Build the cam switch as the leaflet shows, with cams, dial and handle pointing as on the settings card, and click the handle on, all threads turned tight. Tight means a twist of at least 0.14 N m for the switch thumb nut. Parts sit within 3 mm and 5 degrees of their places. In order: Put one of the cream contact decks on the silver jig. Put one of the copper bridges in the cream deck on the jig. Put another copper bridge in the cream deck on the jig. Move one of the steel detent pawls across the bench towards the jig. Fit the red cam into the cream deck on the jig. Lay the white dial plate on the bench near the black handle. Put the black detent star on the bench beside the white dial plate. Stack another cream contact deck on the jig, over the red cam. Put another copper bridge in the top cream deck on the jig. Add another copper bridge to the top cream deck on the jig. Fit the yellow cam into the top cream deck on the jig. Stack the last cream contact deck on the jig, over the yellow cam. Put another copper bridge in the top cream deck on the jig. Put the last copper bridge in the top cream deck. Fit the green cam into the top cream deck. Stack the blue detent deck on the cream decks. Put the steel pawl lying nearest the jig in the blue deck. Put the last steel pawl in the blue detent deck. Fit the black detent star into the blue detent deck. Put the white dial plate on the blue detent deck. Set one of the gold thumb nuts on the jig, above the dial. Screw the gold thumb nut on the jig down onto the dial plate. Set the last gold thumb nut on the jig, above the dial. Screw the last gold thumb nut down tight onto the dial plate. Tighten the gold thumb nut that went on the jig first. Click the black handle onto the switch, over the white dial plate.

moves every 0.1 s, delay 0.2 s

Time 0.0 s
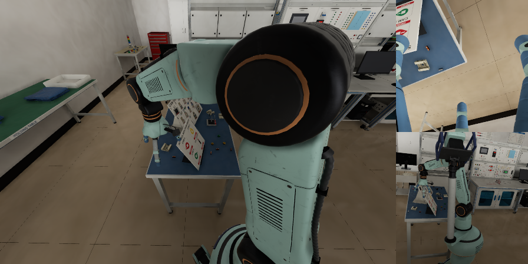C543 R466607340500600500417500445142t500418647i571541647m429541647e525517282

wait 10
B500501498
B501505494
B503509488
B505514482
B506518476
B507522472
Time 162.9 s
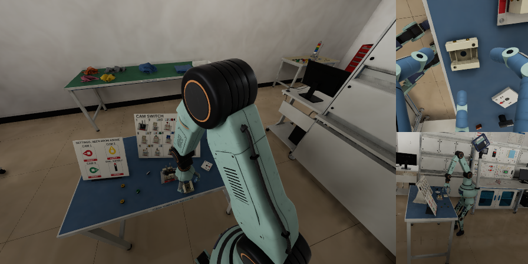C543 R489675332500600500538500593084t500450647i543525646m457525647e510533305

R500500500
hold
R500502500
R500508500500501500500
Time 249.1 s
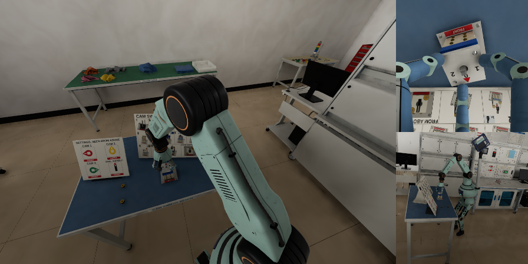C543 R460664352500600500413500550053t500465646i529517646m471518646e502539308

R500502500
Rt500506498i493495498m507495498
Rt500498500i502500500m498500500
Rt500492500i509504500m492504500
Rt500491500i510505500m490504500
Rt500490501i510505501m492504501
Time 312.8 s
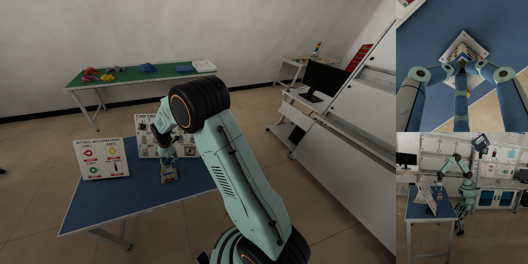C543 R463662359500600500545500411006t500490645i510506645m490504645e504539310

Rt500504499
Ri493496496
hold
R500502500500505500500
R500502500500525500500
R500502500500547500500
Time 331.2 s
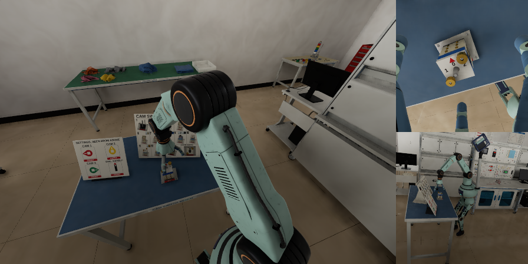C543 R463655359500600500581500442142t500417646i571541646m429541646e506536307

R500502500500481500500t500512500
R500503500500472500500t500510500i490494500m510495500
R500503500500465500500t500507500i490494500m510494500
R500503500500462500500t500505500i490494500m510494500
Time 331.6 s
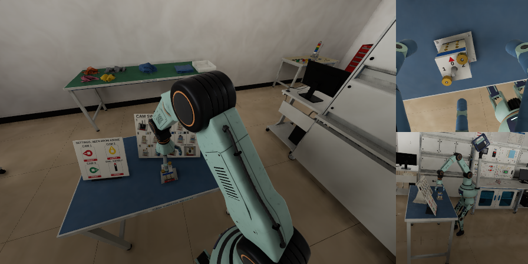C543 R463656359500600500596500471119t500432647i558534647m442534647e506536308

R500503500500462500500t500505500i490494500m510494500
R500503500500463500500t500506500i490494500m510494500
R500503500500465500500t500508500i490494500m510494500
R500503500500472500500t500509500i490494499m510494499
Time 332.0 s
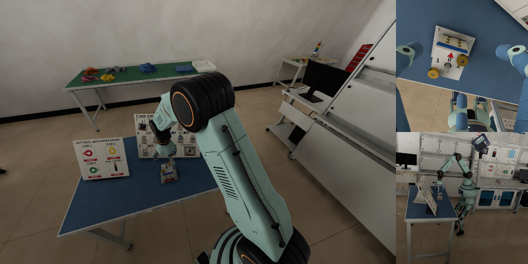C543 R463658359500600500596500528096t500439647i546526647m454527647e505537308

R500502500500481500500t500509500i490494494m510494495
R500501501500490500500t500509500i490494491m510494491
Rt500508500i488494487m512493487
Rt500511495i490494491m510494490
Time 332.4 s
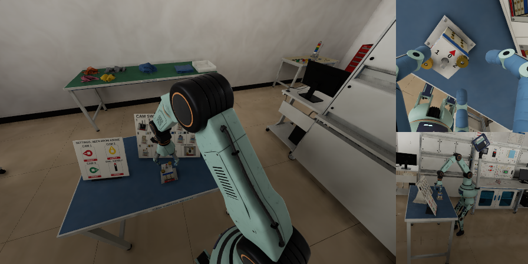C543 R463658359500600500586500550068t500450647i533519640m467519641e505538309

Rt500512491i490495494m510495494
Rt500512489i491495498m509495498
Rt500513490i495497499m505497499
Rt500510494i496497500m504497500
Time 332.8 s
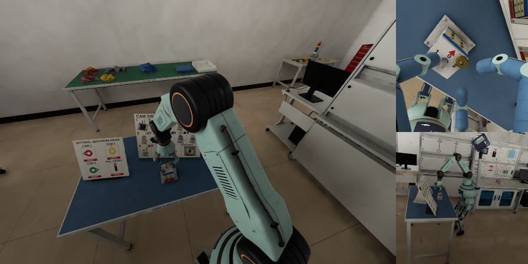C543 R463658359500600500587500550041t500465637i521513633m478513633e505538309

Rt500508497i497498500m503498500
Rt500505499
Rt500505500m502499500
Rt500504500
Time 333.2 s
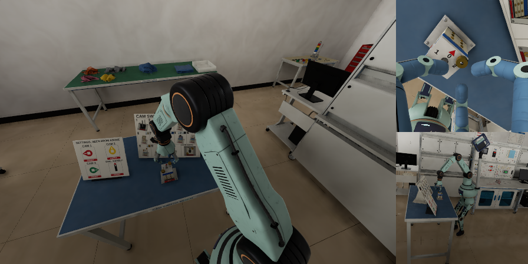C543 R463658359500600500587500550029t500475633i518510632m482510633e505538309

Rt500503499i498499499m502499499
Rt500503500i499500500m501500500
Rt500502499i497499499m503499499
Rt500499500i500500501m500500501
Rt500501500
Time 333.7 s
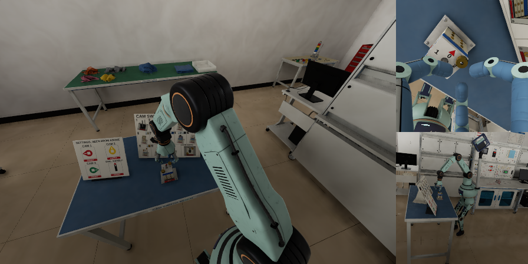C543 R463658359500600500587500550023t500479632i516510632m484509632e505538309

hold
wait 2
R501514499
R501526499
R500523500
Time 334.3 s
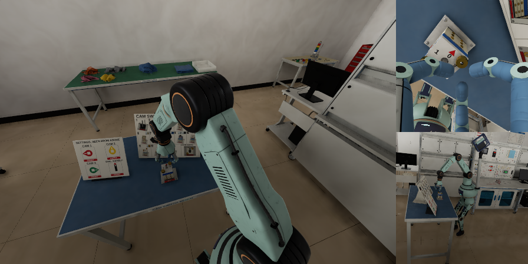C543 R463661359500600500587500550023t500480632i517510633m483510633e504539310

R499513500
R500505500
R500503500
hold
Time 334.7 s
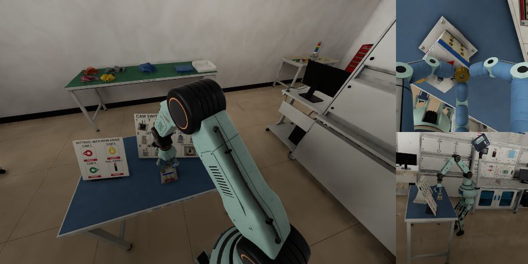C543 R463667359500600500587500550023t500480632i517510633m483510633e502542312

hold
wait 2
R500500500500499499500t500505501i495497500m505497500
hold
R500500500500500500500t500505500
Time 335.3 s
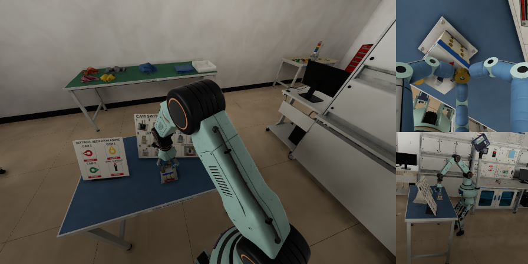C543 R463668359500600500587500550023t500480632i517510633m483510633e502542312

Ri499500499m501500499
Rt500505496i492496494m508496494
R500500500500501500500t500510492i485492488m515492488
R500500500500507500500t500514489i481489483m519489483
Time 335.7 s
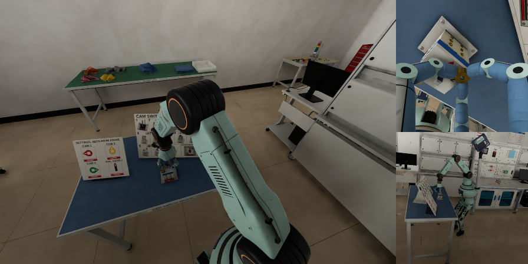C543 R463668359500600500586500550015t500485633i513508633m487508633e502542312

R500499500500513500500t500513491i481489485m518489485
R500499500500516500500
R500499500500517500500i480490484
R500499500500517500500
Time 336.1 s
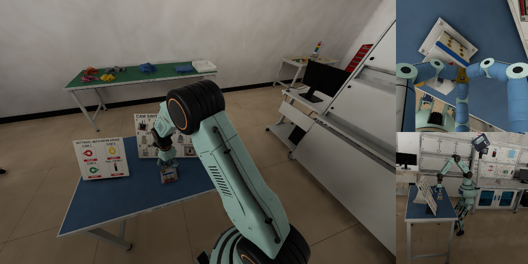C543 R463668359500600500592500539013t500486632i514507632m488508632e502542312

R500499500500517500500
R500499500500517500500
R500499500500517500500i478494484m516487485
R500499500500517501500
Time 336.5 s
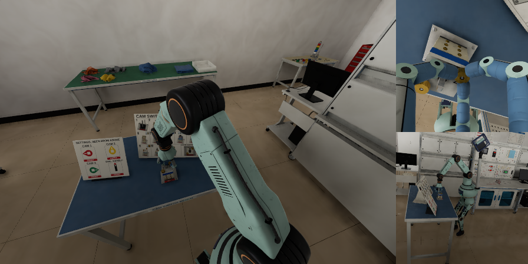C543 R463668359501600500599499511013t500486632i515504632m490509632e502542312

R500499500500517501500m515485485
R500500500500517500500
R500500500500517500500i477496484
R500499500500517500500
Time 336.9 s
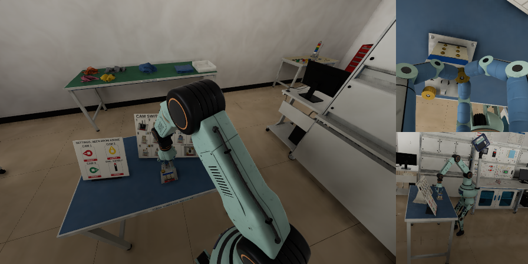C543 R463668358500600500599500489014t500486632i515504632m490510632e502542312

R500499500500517500500i476497484m514484485
R500500500500517500500
R500500500500516500500
R500500500500510500500i476498483m514483484
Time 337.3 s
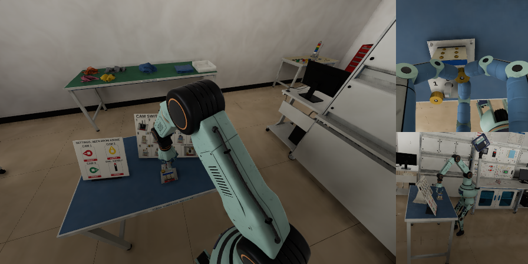C543 R463668359501600500592499462014t500486632i515504633m490510632e502542312

hold
hold
Rt500509493i481496487m513488488
Rt500503498i493499497m504495497
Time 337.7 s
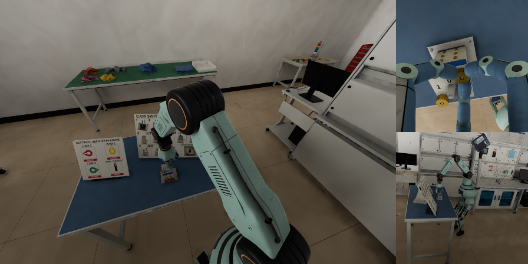C543 R463668359501600499589499454014t500486632i515504633m490510632e502543312

Rt500499500i501500500m499500500
Rt500497500i503502500m497502500
Rt500495500i504503500m495503500
Rm496502500
Ri502502500m497501500
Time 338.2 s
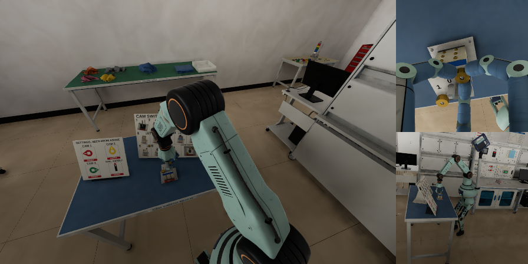C543 R463668359501600500589499454019t500483632i517505633m488512632e502542312

Ri500503500m498499500
R500499500i499503500m498498500
R500496500m498498500
R500493500i499502500
R500495500m499499500
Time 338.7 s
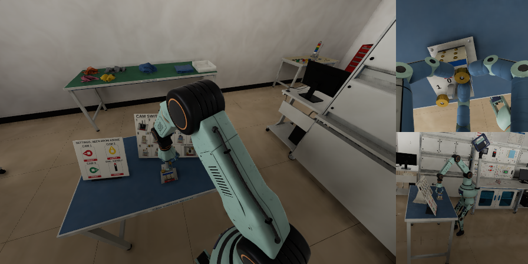C543 R463667359501600500589499454024t500480632i518509633m484511633e502542312

R500498500
hold
hold
R500490500500497500500
R500480499500491500500
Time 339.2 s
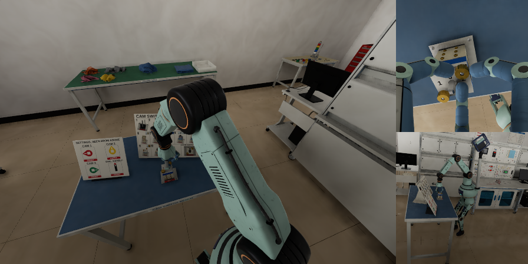C543 R463666359501600500589499454024t500480632i517510633m483510633e503541311

R498481496500478500500
R496489492500465500500
R495495491500460500500
R494497491500459500500
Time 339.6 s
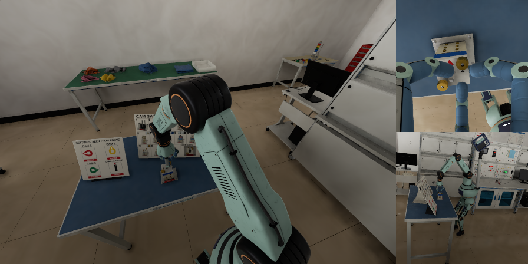C543 R462659357500600500597500476024t500480632i517510633m483510633e504537308

R494498491500459500500
R495499491500460500500
R495500490500459500500
R495500491500459500500
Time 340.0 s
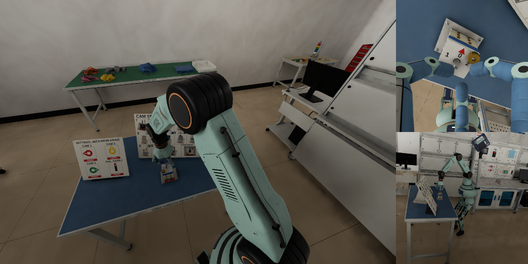C543 R460658353500600500593500537024t500480632i517510633m483510633e504536306

R495501491500460500500
R495502491499459500500
R495503490499460499500
R495505491500462500500
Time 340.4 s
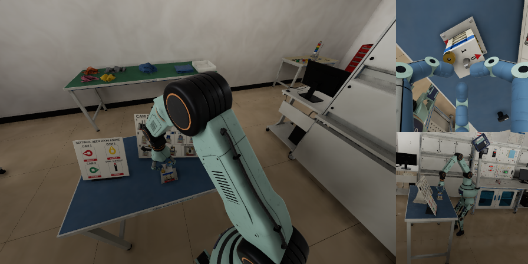C543 R458658349500600500547500588024t500480632i517510633m483510633e503536304

R496506493500470500500
R498507496500479500500
R499513499500489500500
R500518500
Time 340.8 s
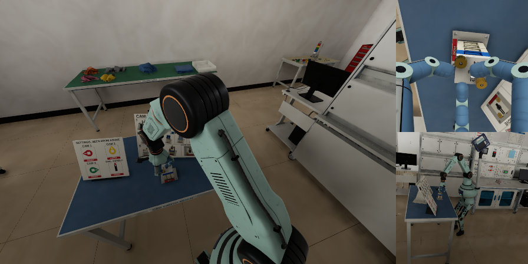C543 R456660346500600500506500600024t500480632i517510633m483510633e501536304

R500515500
R500510500
R500505500
R500503500
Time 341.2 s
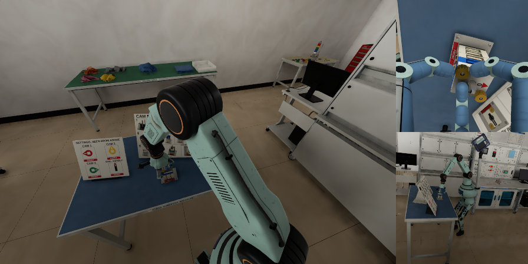C543 R456666346500600500500500600024t500480632i517510633m483510633e499539306

hold
hold
hold
Rt500505500i495498500m504498500
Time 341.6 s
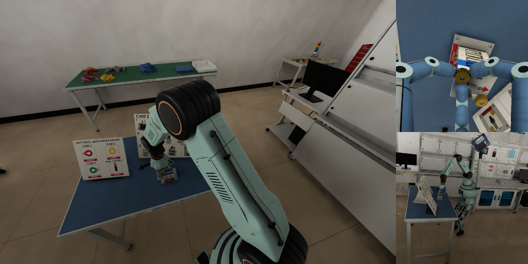C543 R456668346500600500500500600024t500480632i517510633m483510633e499540306

hold
Ri495497500m504497500
Rt500504500i495497500m504497500
Rt500499500i499499499m501500500
Rt500504497i492495494m508496495
Rt500510492i486491487m514492488
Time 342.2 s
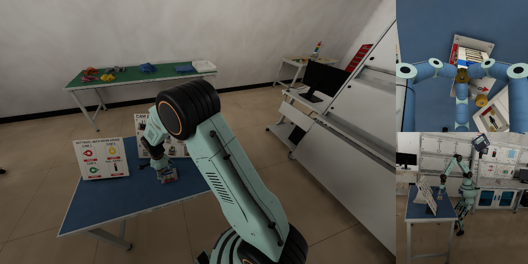C543 R456668346500600500500500600015t500484633i513508634m486508633e499540306

Rt500514490i481489484m518489484
hold
Rt500509494i486492489m513493489
Rt500508495i487493491m512493491
hold
R500500500500503500500
R500500500500510500500
